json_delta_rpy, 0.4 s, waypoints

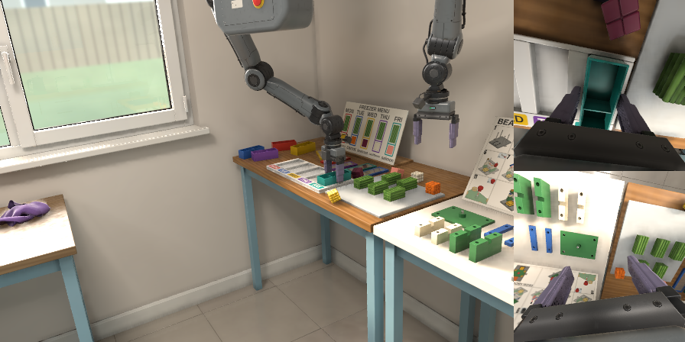R 133 -525 1041, 0 0 -100, 0 100 0, 94. L 217 -102 837, 0 0 -100, -34 -94 0, 64. Base. Camera -1149 -1015 1400, 68 67 -30, 68 -73 -9

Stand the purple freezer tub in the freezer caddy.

{"right": {"position": {"x": 0.0, "y": 0.0, "z": 0.1}}, "left": {"position": {"x": 1.2, "y": 5.4, "z": 21.9}, "grip": 0.71}, "base": {"forward": -0.3, "left": -0.1, "turn_left": 0.0}}
